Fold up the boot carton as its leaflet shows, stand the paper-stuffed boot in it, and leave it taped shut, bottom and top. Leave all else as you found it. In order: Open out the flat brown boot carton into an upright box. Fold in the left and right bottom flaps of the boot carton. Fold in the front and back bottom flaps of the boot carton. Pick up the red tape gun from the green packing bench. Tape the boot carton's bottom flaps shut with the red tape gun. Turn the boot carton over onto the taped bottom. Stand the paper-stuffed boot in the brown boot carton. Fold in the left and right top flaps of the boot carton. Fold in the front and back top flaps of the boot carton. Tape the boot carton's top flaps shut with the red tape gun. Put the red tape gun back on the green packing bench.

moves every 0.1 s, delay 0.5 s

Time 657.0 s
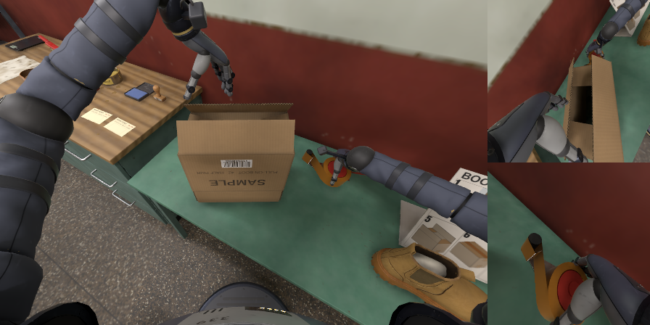C552 R585652357500600500534500594096t516484621i521603625m503600626r488599622l473598606e619582268 L475568359479597485421474444096t515512623i521394624m504393625r488393621l473397603e409551312 E500552

R496499469500477500500
R495498471500477500500t496523503i499478504m501476498l500498501
R494498472500477500500
R494498474500477500500
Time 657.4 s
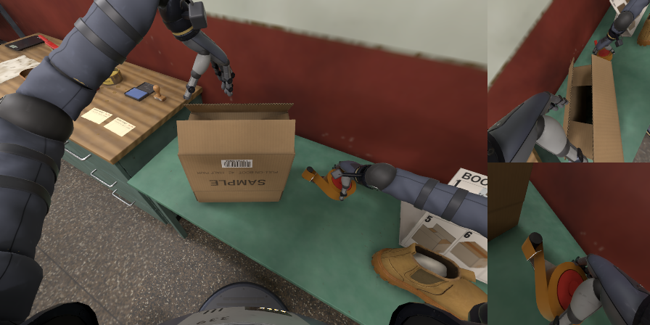C552 R584652343500600500505500600096t517483621i521602625m503600626r488598622l473596607e627573258 L475568359479597485421474444096t515512623i521394624m504393625r488393621l473397603e410551312 E500552

R494499475500478500500t494523503m501474498l500498501
R492499476500478501500
R491499476500478500500
R491498477500478500500
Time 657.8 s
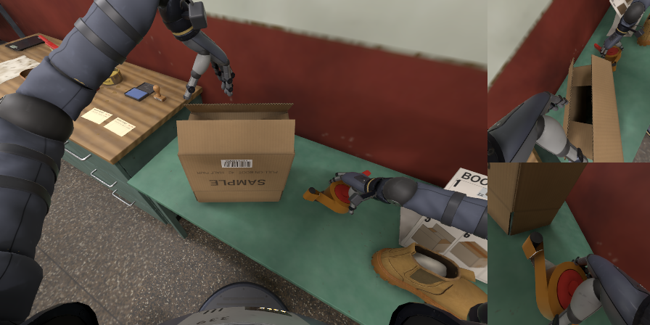C552 R582652331500600500471500596096t517483621i521605624m503601626r487598623l473594607e631566250 L475568359479597485421474444096t515512623i521394624m504393625r488393621l473397603e410551312 E500552

R491499477500478500500
R490499478500478500500t493523503i500479504m502473498r501494501l500501500
R490499478500478500500
R490498479500478500500
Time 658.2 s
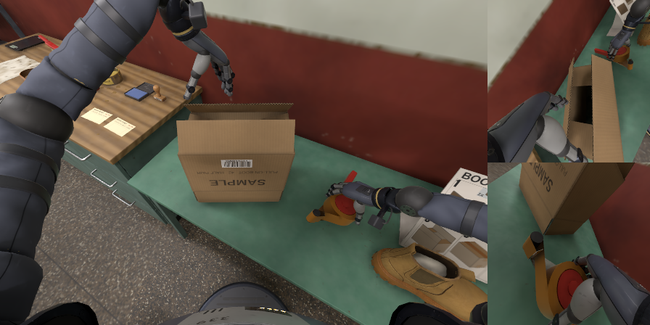C552 R579652320500600500441500581096t518484621i521605624m503602626r487599623l473592608e633560246 L475568359479597485421474444096t515512623i521394624m504393625r488393621l473397603e410551312 E500552

R490498480500478500500
R490499481500479500500
R489499480500478500500
R487499480500476500500
